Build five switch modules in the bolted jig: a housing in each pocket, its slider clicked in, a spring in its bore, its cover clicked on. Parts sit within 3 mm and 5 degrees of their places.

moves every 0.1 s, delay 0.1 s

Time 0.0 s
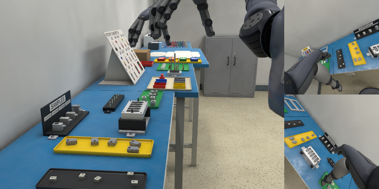C514 R512520488500600500402500480096t515488623i521606624m504606625r487607622l472604602e609472528 L526507402500600500598500521096t515512623i521394624m504394625r487393622l472396602e555459326

hold
R500497500 L500497500
R500490500e500491500 L500490500e500491500
R500482500e500482500 L500482500e500482500
R500477500e500478500 L501477500e500478500
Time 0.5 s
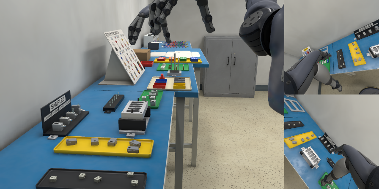C514 R512516488500600500402500479096t515488623i521606624m504606625r487607622l472604602e609468528 L526503402500600500598500521096t515512623i521394624m504394625r487393622l472396602e555455326

R501476499e500479500 L501477499e501479500
R500479499e500480500 L500479499e500480500
R500487500e500481500 L499486500e499482500
R500495500
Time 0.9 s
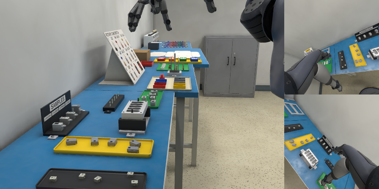C514 R512507488500600500402500480096t515488623i521606624m504606625r487607622l472604602e608459527 L526494402500600500598500521096t515512623i521394624m504394625r487393622l472396602e555446326

L500500500
R500500500
hold
hold
B500500499
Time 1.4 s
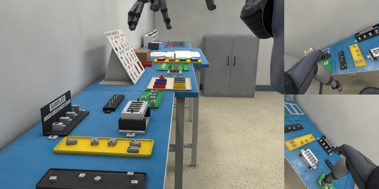C514 R512507488500600500402500480096t515488623i521606624m504606625r487607622l472604602e609458528 L526494402500600500598500521096t515512623i521394624m504394625r487393622l472396602e555446326

B501500492
B503500480
R500500501 L500500501 B505500466
B507500455
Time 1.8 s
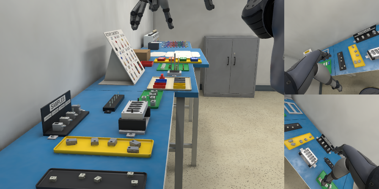C514 R516507494500600500401500485096t515488623i521606624m504606625r487607622l472604602e614458528 L524494406500600500599500515096t515512623i521394624m504394625r487393622l472396602e549445329

B508500445
R501500501 B509499437
B510499431
B511499428
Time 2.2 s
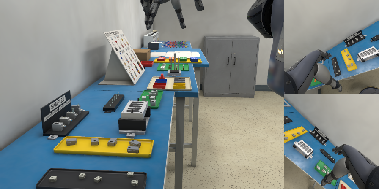C514 R530507511500600500400500504096t515488623i521606624m504606625r487607622l472604602e633459526 L522494424500600500600500497096t515512623i521394624m504394625r487393622l472396602e532445343

L500500501 B511499426
R500500500 B511499425
B511499427
B510499431
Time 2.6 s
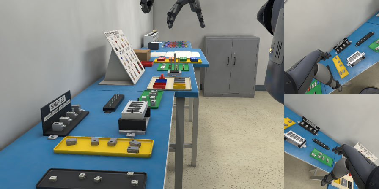C514 R551507528500600500403500526096t515488623i521606624m504606625r487607622l472604602e655459519 L524494445500600500597500474096t515512623i521394624m504394625r487393622l472396602e515445364

B509499438
B508499446
B507500456
B505500467
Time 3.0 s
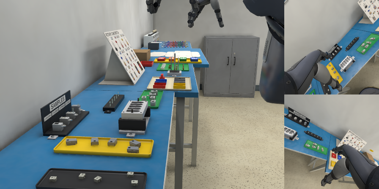C514 R569507537500600500409500542096t515488623i521606624m504606625r487607622l472604602e670459511 L528494460500600500591500458096t515512623i521394624m504394625r487393622l472396602e506445382

R499500499 L499499498 B503500478
R499499499
R499499499
hold
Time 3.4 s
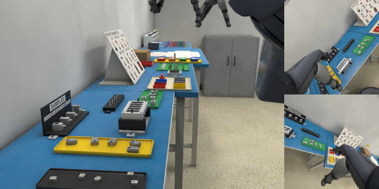C514 R574507539500600500411500546096t515488623i521606624m504606625r487607622l472604602e673459509 L529494463500600500589500455096t515512623i521394624m504394625r487393622l472396602e504445386

hold
hold
R500500500
hold
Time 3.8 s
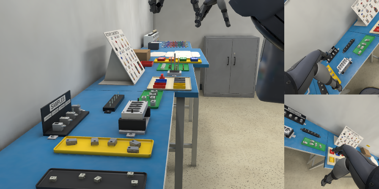C514 R573507539500600500411500546096t515488623i521606624m504606625r487607622l472604602e673459509 L529494463500600500589500455096t515512623i521394624m504394625r487393622l472396602e504445386

hold
R500500500
R500501502499500501500
R499504505498501502500e501508506
R498508509497502503500e502515511
R496512513496502505500e502521514
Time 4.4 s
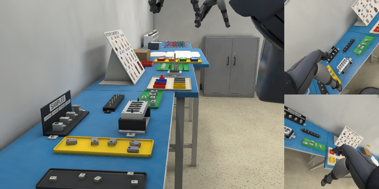C514 R573508540498600498411499546096t515488623i521606624m504606625r487607622l472604602e673462511 L529494463500600500589500455096t515512623i521394624m504394625r487393622l472396602e504445386

R493517515495502506500e501525517
R490522515495501506500e498530521
R486526515494501506500e495534524
R480531514493501505500e489537528
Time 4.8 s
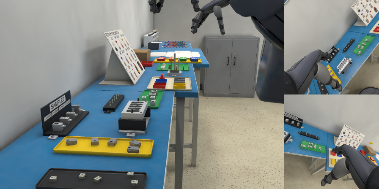C514 R569516546489599490413495549096t515488623i521606624m504606625r487607622l472604602e672475520 L529494463500600500589500455096t515512623i521394624m504394625r487393622l472396602e504445386

R474535511493499504500e483539530
R468538506494497504500e478537529
R463539501496496502500e471534529
R459539495498495501500e466530528
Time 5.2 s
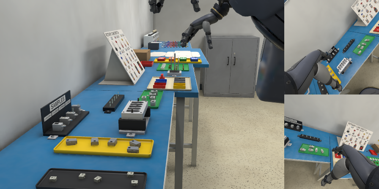C514 R557532550483596479412495547096t515488623i521606624m504606625r487607622l472604602e662491534 L529494463500600500589500455096t515512623i521394624m504394625r487393622l472396602e504445386

R456538490499494500500e461525527
R456536487501492498500e457520523
R456533484503491497500e455514520 Le500499500
R459529483506491497500e454508518
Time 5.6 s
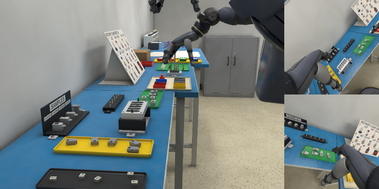C514 R538549545488596477407497537096t515488623i521606624m504606625r487607622l472604602e644501544 L529494463500600500589500455096t515512623i521394624m504394625r487393622l472396602e504445386

R461523484508491497500e455502514
R467522485508491496500e458499511
R472518487509491497500e462494507 Le500501499
R476513490509493498500e467493505
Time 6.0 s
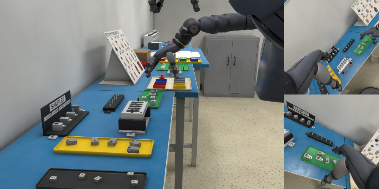C514 R522559539496599486403499523096t515488623i521606624m504606625r487607622l472604602e625500549 L529494463500600500589500455096t515512623i521394624m504394625r487393622l472396602e504445386

R481509494508494498500e473492502 Le501499500
R486507496507495498500e479492501
R491504498506497499500e484495500
R495502498503498499500e492496500
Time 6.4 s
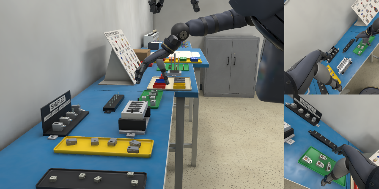C514 R514563537500600498401500515096t515488623i521606624m504606625r487607622l472604602e615497549 L529494463500600500589500455096t515512623i521394624m504394625r487393622l472396602e504445386

R498501499501499500500
hold
hold
hold
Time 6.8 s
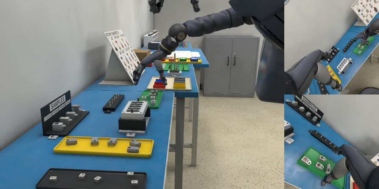C514 R513564537500600500401500514096t515488623i521606624m504606625r487607622l472604602e614496549 L529494463500600500589500455096t515512623i521394624m504394625r487393622l472396602e504445385

Ri499500500m500496500
Ri497500500m500476497r500484501l500495502
Ri496500500m501449480r500456492l502471507
Ri495500500m502444456r502437465l506442492
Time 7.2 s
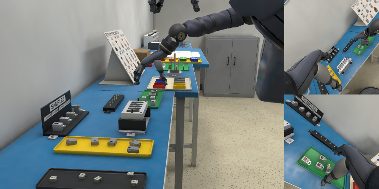C514 R513564537500600500401500514090t515488623i519606624m504581621r487588622l472596606e614496549 L529494463500600500589500455096t515512623i521394624m504394625r487393622l472396602e504445385

Rm502464456r503451448l507441464
Rm501487472r502477456l505465455
Rm501497491l501491465
Rm500499495r500500495l500500488
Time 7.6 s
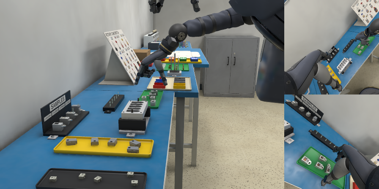C514 R513564537500600500401500514072t515488623i515605624m506544578r490540570l478538565e614496549 L529494463500600500589500455096t515512623i521394624m504394625r487393622l472396602e504445385

Rr500500498l501500498
Rr500500498l501500498
hold
Rr500500498
Rl500500499
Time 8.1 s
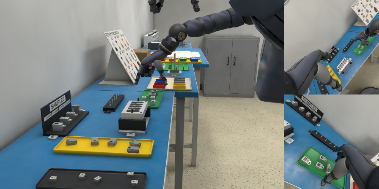C514 R513564537500600500401500514072t515488623i515605624m506544575r490540567l479539560e614496549 L529494463500600500589500455096t515512623i521394624m504394625r487393622l472396602e504445385

Rr500501499
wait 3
R501500495500488500500t500505502i500489502 L495503495500499500500
R501500489500475500500t500512501i500483498 L490507489500498500500
R501500484500467500500t500511501i500484497 L484512484500498500500
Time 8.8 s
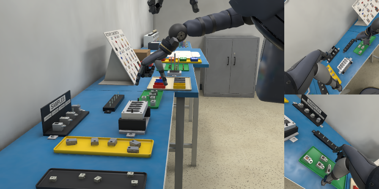C514 R514564535500600500400500495062t515493624i515595625m506544575r490540566l479539560e614497549 L527496461500600500590500456096t515512623i521394624m504394625r487393622l472396602e503446383

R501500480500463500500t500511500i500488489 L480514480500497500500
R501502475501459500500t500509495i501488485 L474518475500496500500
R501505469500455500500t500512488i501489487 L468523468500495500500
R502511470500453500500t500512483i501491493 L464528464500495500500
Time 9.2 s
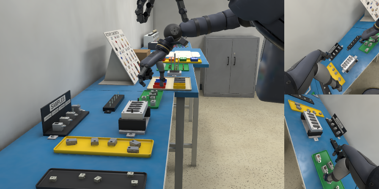C514 R514565524500600500421500439038t516508620i516577610m506544575r490540566l479539560e608500549 L516504450500600500592500461096t515512623i521394624m504394625r487393622l472396602e496452371

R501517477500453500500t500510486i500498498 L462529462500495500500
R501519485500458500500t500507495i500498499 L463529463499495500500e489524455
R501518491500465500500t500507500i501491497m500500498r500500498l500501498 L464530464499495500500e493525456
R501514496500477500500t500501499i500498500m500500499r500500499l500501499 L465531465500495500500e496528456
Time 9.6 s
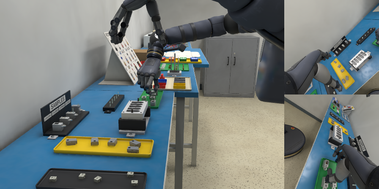C514 R515572517500600500472500404024t516519608i517572607m506544574r490540566l479539560e594507546 L500517434500600500595500468096t515512623i521394624m504394625r487393622l472396602e490464352

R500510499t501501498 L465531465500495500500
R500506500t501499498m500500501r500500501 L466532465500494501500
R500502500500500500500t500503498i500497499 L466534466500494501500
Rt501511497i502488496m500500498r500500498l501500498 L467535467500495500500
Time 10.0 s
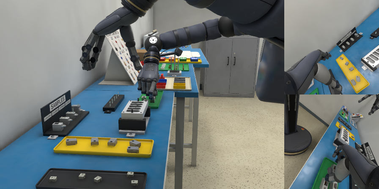C514 R515575516500600500480500402023t516520606i517571607m506544574r490540566l478539559e592508545 L484531419500600500597500476096t515512623i521394624m504394625r487393622l472396602e491477333

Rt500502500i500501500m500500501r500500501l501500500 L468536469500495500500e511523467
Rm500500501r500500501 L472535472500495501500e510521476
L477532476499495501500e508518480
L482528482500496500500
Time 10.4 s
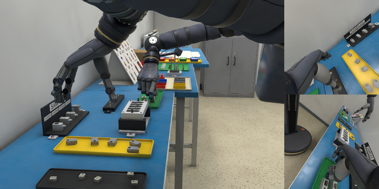C514 R515575516500600500480500402020t516523606i517572607m506544575r490540566l479539559e592508545 L472547406500600500599500483096t515512623i521394624m504394625r487393622l472396602e495487321

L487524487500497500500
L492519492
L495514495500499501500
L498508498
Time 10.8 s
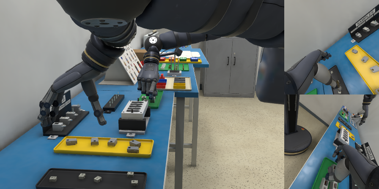C514 R515575516500600500480500402021t516522606i517572607m506544575r490540566l479539559e592509545 L467555402500600500599500486096t515512623i521394624m504394625r487393622l472396602e497492318

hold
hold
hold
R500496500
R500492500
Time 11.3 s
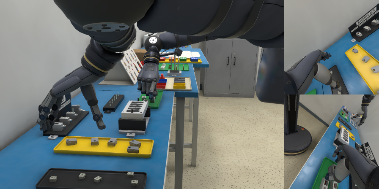C514 R515575516500600500480500402021t517522606i517572607m506544575r490540566l479539559e592508545 L467556402500600500599500486096t515512623i521394624m504394625r487393622l472396602e497492318

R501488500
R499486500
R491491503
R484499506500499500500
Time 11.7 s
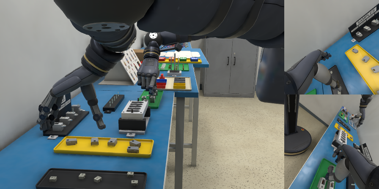C514 R513570517500600500480500402021t517522606i517572607m506544575r490540566l479539559e591507545 L468556402500600500599500486096t515512623i521394624m504394625r487393622l472396602e497492318

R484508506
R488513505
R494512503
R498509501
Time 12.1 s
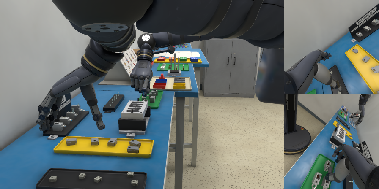C514 R508574519501600500480500402021t517522606i517572607m506544575r490540566l479539559e585510543 L467556402500600500599500486096t515512623i521394624m504394625r487393622l472396602e497492318

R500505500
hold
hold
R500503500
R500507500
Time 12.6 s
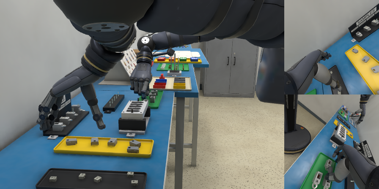C514 R508576519500600500480500402021t517522606i517572607m506544575r490540566l479539559e585510543 L467556402500600500599500486096t515512623i521394624m504394625r487393622l472396602e497492318

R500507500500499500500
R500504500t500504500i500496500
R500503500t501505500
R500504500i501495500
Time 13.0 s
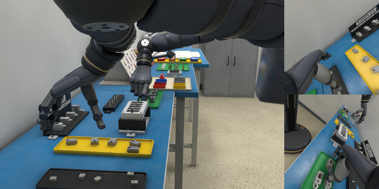C514 R508578519500600500481500402019t517524606i517570607m506544575r490540566l479539559e584512542 L467556402500600500599500486096t515512623i521394624m504394625r487393622l472396602e497492318

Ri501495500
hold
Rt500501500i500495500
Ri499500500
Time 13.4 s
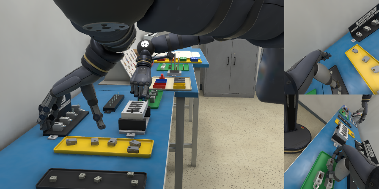C514 R508579519500600500481500402013t517527607i518565608m506544575r490540566l479539559e584512542 L467556402500600500599500486096t515512623i521394624m504394625r487393622l472396602e497492318

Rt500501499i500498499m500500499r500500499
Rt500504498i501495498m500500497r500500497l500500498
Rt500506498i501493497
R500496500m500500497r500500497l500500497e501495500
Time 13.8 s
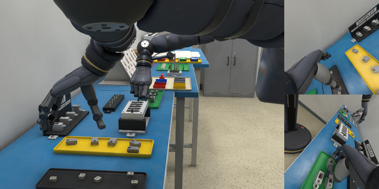C514 R508579519500600500481500402012t517527607i518565608m506544572r490540564l479540558e584512542 L467556402500600500599500486096t515512623i521394624m504394625r487393622l472396602e497492318

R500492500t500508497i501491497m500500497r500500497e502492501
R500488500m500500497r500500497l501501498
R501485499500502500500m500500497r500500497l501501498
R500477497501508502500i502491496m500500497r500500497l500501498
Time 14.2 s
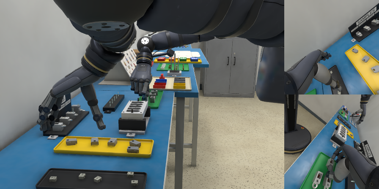C514 R508574519500600500480500402012t517527607i517565608m506544569r490540561l479540555e585509543 L467556402500600500599500486096t515512623i521394624m504394625r487393622l472396602e497492318

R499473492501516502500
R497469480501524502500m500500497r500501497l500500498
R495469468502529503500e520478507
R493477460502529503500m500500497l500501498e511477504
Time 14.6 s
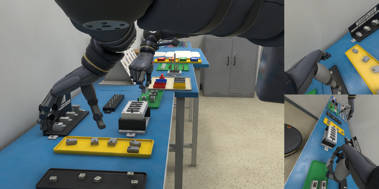C514 R506561511497600504449502414012t517527607i518565608m506544565r490541558l479541553e594502546 L468556402500600500599500486096t515512623i521394624m504394625r487393622l472396602e497492318

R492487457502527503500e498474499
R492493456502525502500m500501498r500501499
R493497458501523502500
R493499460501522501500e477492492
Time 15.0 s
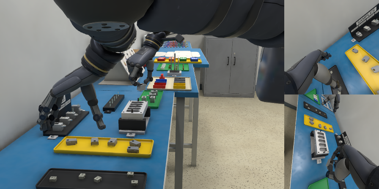C514 R503558493496600509421502439013t517527607i518565608m506544563r490542557l478542552e589491545 L467556402500600500599500486096t515512623i521394624m504394625r487393622l472396602e497492318

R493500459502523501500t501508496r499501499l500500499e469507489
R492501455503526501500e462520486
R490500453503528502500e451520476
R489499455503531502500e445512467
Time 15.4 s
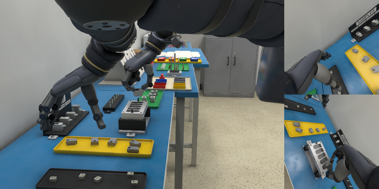C514 R500558474499599514404503472013t518527607i518565608m506545563r490542556l478542551e573497538 L468556402500600500599500486096t515512623i521394624m504394625r487393622l472396602e497492318

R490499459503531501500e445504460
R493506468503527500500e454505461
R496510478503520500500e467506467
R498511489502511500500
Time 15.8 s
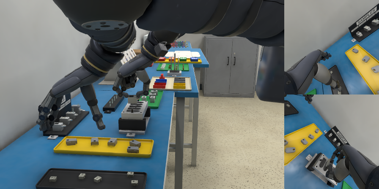C514 R497560459504598518401502511013t518527607i518565608m506545563r490542556l478542551e553500522 L467556402500600500599500486096t515512623i521394624m504394625r487393622l472396602e497492318

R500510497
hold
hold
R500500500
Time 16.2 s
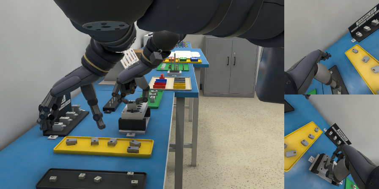C514 R497562458504598518401502514013t518527607i518565608m506545563r490542556l478542551e551501520 L467556402500600500599500486096t515512623i521394624m504394625r487393622l472396602e497492318

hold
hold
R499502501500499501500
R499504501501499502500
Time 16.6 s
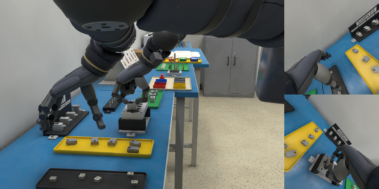C514 R497563458504598518401501513013t518527607i518565608m506545563r490542556l478542551e552501520 L467556402500600500599500486096t515512623i521394624m504394625r487393622l472396602e497492318

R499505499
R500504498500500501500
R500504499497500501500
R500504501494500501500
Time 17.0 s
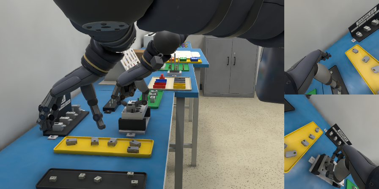C514 R496565458502598518401500513013t518527607i518565608m506545563r490542556l478542551e552503520 L467556402500600500599500486096t515512623i521394624m504394625r487393622l472396602e497492318

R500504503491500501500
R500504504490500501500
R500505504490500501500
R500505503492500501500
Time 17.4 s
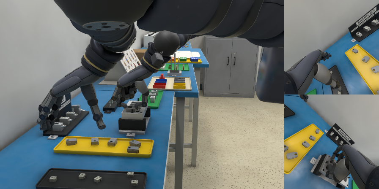C514 R496567459501600504401500513013t518527607i518565608m506545563r490542556l478542551e557507526 L467556402500600500599500486096t515512623i521394624m504394625r487393622l472396602e497492318

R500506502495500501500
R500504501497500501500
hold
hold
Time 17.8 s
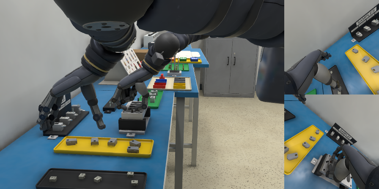C514 R496568459499600498401500513013t518527607i518565608m506545563r490542556l478542551e560509528 L467556402500600500599500486096t515512623i521394624m504394625r487393622l472396602e497492318

Rt500505498i501494497
Rt500501499i500498499
Rt500499500i500501500
Rt500497500i500503500
R500497500t500496500i500504500
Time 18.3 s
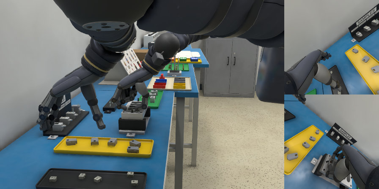C514 R496569459499600498401500513013t518527607i518565608m506545563r490542556l478542551e560509528 L467556402500600500599500486096t515512623i521394624m504394625r487393622l472396602e497492318

R500493499t499494500i499507500m500499503r500499502l500499502e498492499
R500487500t499497500m500499507r500499504l500499503
R500485502500499500500i499503499m500498507r501497505l501498506
R502491514500491500500m500500506r500499506l501499504
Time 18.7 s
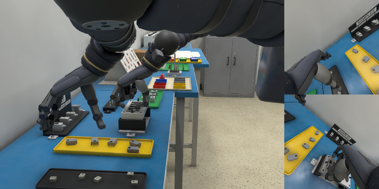C514 R496565459499600498401500513021t517521607i517572608m506543567r490541558l478541553e560506528 L467556402500600500599500486096t515512623i521394624m504394625r487393622l472396602e497492318

R504498528501482500500m500500505
R507502542501474499500r500501503l500500502
R508502550500469499500r500500502e547480530
R507499549499470500500r500500502l500500502
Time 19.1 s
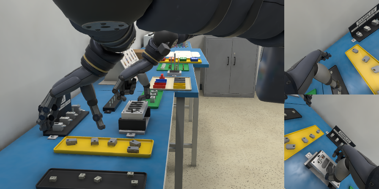C514 R498564473501600500402501482021t517522607i517572607m506543573r490540564l478540557e576500540 L467556402500600500599500486096t515512623i521394624m504394625r487393622l472396602e497492318

R505498545500475501500m500500501r500500502
R505500542500477500500l501500501
R506500542500477500500
R506500542500476500500e516516505
